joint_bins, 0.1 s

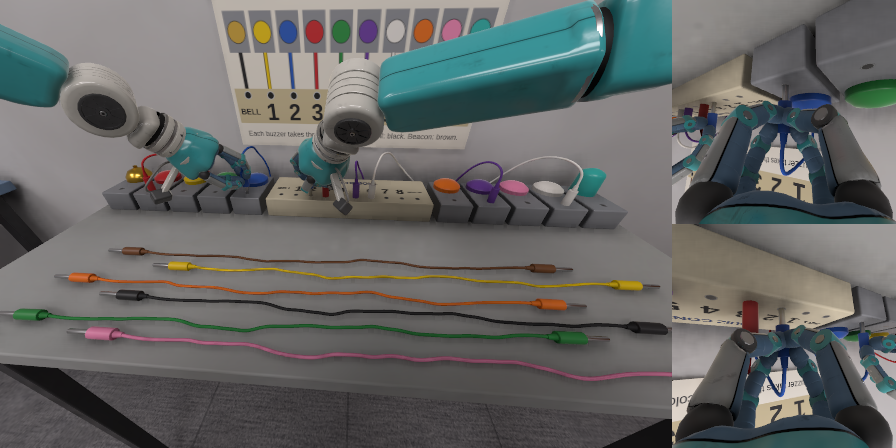R joints 74 17 -81 73 37 -48 21, 596 49 80, 62 33 -71, 17 83 53, 5, tips 0 -4 120, 6 0 121, 0 15 121, -15 0 121. L joints 80 53 -103 85 78 -13 -22, 608 193 79, 52 -46 -72, 4 86 -52, 6, tips 0 4 120, 6 0 121, 0 -15 121, -15 0 122. Torso joints 429. Base. Head 0 35. Camera 164 0 279, 82 0 -57, 0 -100 0

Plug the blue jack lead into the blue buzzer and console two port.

126 126 127 124 126 131 128 0 128 130 126 126 128 126 128 126 126 130 128 126 126 126 127 124 130 130 126 0 128 126 126 126 128 126 128 130 126 130 128 126 128 128 128 128 128 128
